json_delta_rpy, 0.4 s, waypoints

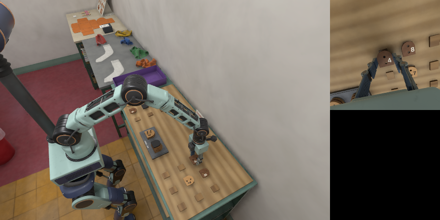R 565 -226 57, 0 0 -100, -1 -100 0, 52. Base. Camera 216 -611 995, 28 62 -73, 90 -44 -3

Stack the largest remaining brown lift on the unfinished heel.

{"arm": {"position": {"x": -68.4, "y": 130.2, "z": 46.1}, "rotation": {"roll": 0.0, "pitch": 0.2, "yaw": 0.0}, "grip": 0.35}}
